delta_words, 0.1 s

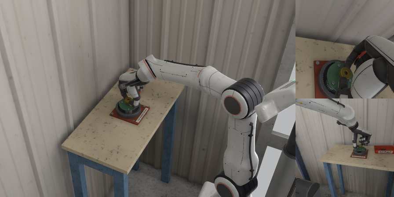R -57 1081 1245, -1 100 -1, -50 1 86, 11, tips 24 44 154, 27 89 155, 9 64 89, -14 61 80, -31 59 72. Camera 1880, 1 65 76, 100 -2 0

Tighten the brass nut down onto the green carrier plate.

R left 1 up 1 near 1 cw 12 close 11t504521490i502480490m500500500r500500500l501499501
